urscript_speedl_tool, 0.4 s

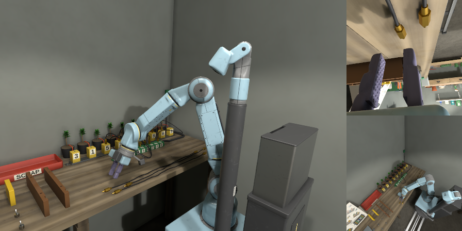R -217 446 775, -36 87 -34, 72 2 -70, 25. Base. Camera 510, 1 23 97, 100 -5 0

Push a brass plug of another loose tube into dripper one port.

speedl(in_tool([0.006, 0.012, 0.047, -0.01, 0.00, 0.00]), a=5)
rq_move(168)
set_base([0.000, 0.000, 0.000])
